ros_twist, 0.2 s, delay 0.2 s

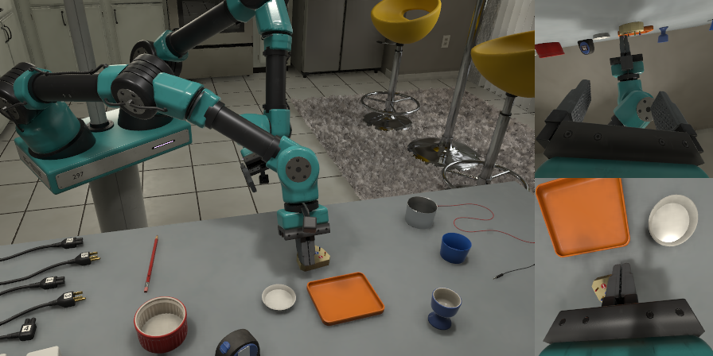R 876 15 838, 37 -20 -91, -48 -88 0, 1. L 681 105 910, 88 -43 -18, 47 83 31, 94. Camera 1306 -514 1451, -61 59 -53, 69 72 1

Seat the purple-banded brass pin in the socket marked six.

right_twist: {linear: {x: 0.000, y: 0.000, z: 0.000}, angular: {x: 0.00, y: 0.00, z: 0.00}}
right_gripper: {position: 0.016}
left_twist: {linear: {x: 0.000, y: 0.000, z: 0.000}, angular: {x: 0.00, y: 0.00, z: 0.00}}
left_gripper: {position: 0.094}
